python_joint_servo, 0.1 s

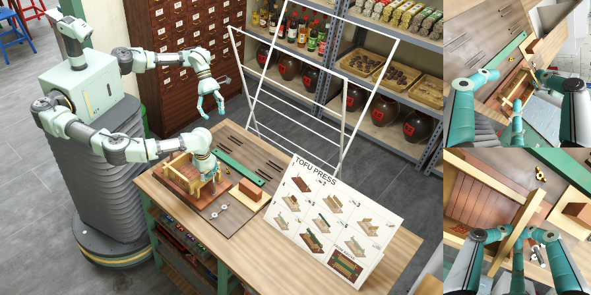R joints 90 8 -91 54 -110 97 -149, 624 -6 108, -1 21 -98, 97 -25 -6, 7, tips 0 -17 146, 7 6 142, -6 6 142. L joints 70 53 -46 120 -137 100 9, 540 213 242, 55 -36 -76, 75 -20 64, 69, tips 0 43 147, 37 -21 146, -37 -22 147. Torso joints 349. Base. Camera 1169 -868 1243, -35 63 -69, 87 49 1
right.servo_j([1.579, 0.134, -1.593, 0.940, -1.918, 1.692, -2.603])
right.gripper.move(0.007)
right.move_thumb(0.000, -0.017, 0.146)
right.move_index(0.007, 0.006, 0.142)
right.move_middle(-0.006, 0.006, 0.142)
left.servo_j([1.229, 0.931, -0.806, 2.094, -2.389, 1.748, 0.159])
left.gripper.move(0.069)
left.move_thumb(0.000, 0.043, 0.147)
left.move_index(0.037, -0.021, 0.146)
left.move_middle(-0.037, -0.022, 0.147)
torso.move(0.349)
base.move(0.000, 0.000, 0.000)

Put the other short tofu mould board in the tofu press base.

right.servo_j([1.548, 0.131, -1.596, 0.935, -1.925, 1.662, -2.597])
right.gripper.move(0.000)
right.move_thumb(0.000, -0.003, 0.139)
right.move_index(0.004, -0.001, 0.139)
right.move_middle(-0.003, -0.004, 0.138)
left.servo_j([1.229, 0.931, -0.807, 2.094, -2.390, 1.748, 0.159])
left.gripper.move(0.070)
left.move_index(0.038, -0.022, 0.146)
left.move_middle(-0.037, -0.022, 0.146)
